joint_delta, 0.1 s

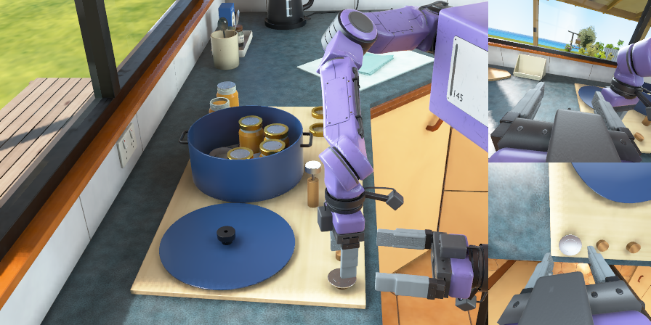R joints 104 -13 61 64 -38 -82 103, 484 128 83, 0 -1 -100, -20 -98 1, 68. L joints 147 32 -22 131 -94 91 -27, 496 290 211, 87 -49 0, -49 -87 0, 94. Torso joints 833. Base. Camera 876 905 817, -23 -83 -51, -95 30 -6

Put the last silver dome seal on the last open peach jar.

R487493494493488517495500 L500501500500499501500500 B500500500
